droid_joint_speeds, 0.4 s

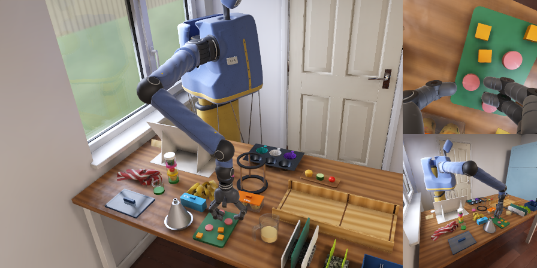R joints 93 55 -122 84 -61 4 -105, 773 -552 37, 0 0 -100, -71 -70 0, 45, tips 0 -35 158, 15 33 160, -15 33 160. Torso joints 844. Base. Camera 1796 -1179 1132, -78 41 -47, 51 85 -10

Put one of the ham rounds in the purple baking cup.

[-0.03, -0.01, 0.00, -0.02, 0.02, 0.00, 0.00, 0.70, 0.000, 0.000, 0.000, 0.000, 0.000, 0.000, 0.000, 0.000, 0.000, 0.000, 0.000, 0.000, 0.000]
